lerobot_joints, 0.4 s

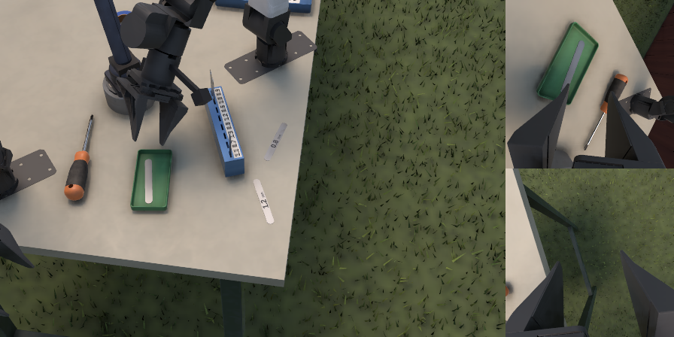R joints -34 -8 124 58 61 108, 346 -349 115, 36 35 -87, 65 -76 -4, 75. L joints 80 -11 138 15 97 -111, 185 -46 90, 23 -59 -78, -22 -81 55, 50. Camera 898 -306 970, -50 34 -80, 55 83 0
{"right_j1.pos": -34.1, "right_j2.pos": -8.4, "right_j3.pos": 124.1, "right_j4.pos": 57.9, "right_j5.pos": 60.6, "right_j6.pos": 107.7, "right_grip.pos": 100, "left_j1.pos": 79.7, "left_j2.pos": -11.1, "left_j3.pos": 137.7, "left_j4.pos": 14.9, "left_j5.pos": 97.0, "left_j6.pos": -111.3, "left_grip.pos": 67}

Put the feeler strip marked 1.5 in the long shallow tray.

{"right_j1.pos": -34.1, "right_j2.pos": -8.4, "right_j3.pos": 124.1, "right_j4.pos": 57.9, "right_j5.pos": 60.6, "right_j6.pos": 107.7, "right_grip.pos": 100, "left_j1.pos": 74.6, "left_j2.pos": -11.7, "left_j3.pos": 125.1, "left_j4.pos": 29.7, "left_j5.pos": 93.7, "left_j6.pos": -109.0, "left_grip.pos": 67}
